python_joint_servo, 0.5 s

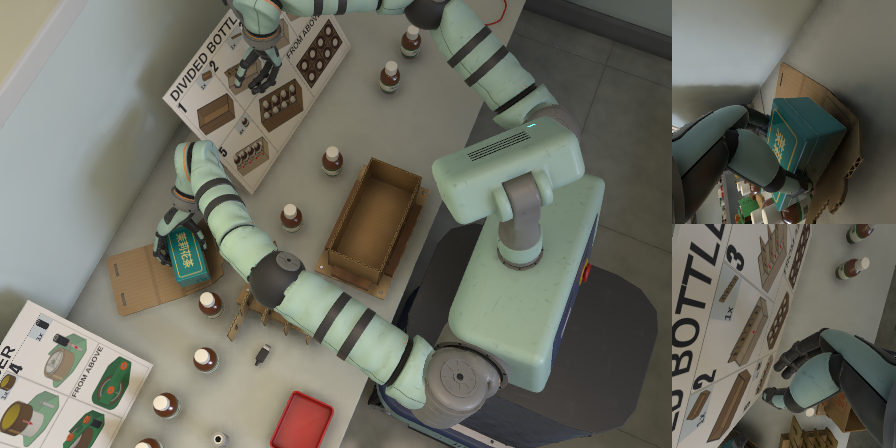R joints 117 53 -82 63 -101 113 -52, 650 -143 215, 35 63 -69, -50 -50 -71, 22, tips 13 22 104, 18 56 105, 3 57 105. L joints 114 21 -111 42 131 -122 113, 647 159 62, -46 34 -82, -71 -69 11, 56, tips 12 -8 106, 17 -76 107, 3 -76 105. Torso joints 142. Base. Camera 215 419 1326, 14 -32 -94, -91 -41 0
right.servo_j([2.038, 0.926, -1.424, 1.108, -1.761, 1.969, -0.913])
right.gripper.move(0.022)
right.move_thumb(0.013, 0.022, 0.104)
right.move_index(0.018, 0.056, 0.105)
right.move_middle(0.003, 0.057, 0.105)
left.servo_j([1.991, 0.360, -1.941, 0.726, 2.279, -2.127, 1.964])
left.gripper.move(0.056)
left.move_thumb(0.012, -0.008, 0.106)
left.move_index(0.017, -0.076, 0.107)
left.move_middle(0.003, -0.076, 0.105)
torso.move(0.142)
base.move(0.000, 0.000, 0.000)

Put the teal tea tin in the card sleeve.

right.move_thumb(0.013, 0.022, 0.105)
left.servo_j([1.932, 0.320, -1.941, 0.676, 2.228, -2.081, 1.949])
left.gripper.move(0.041)
left.move_thumb(0.013, -0.029, 0.104)
left.move_index(0.017, -0.059, 0.107)
left.move_middle(0.003, -0.069, 0.105)
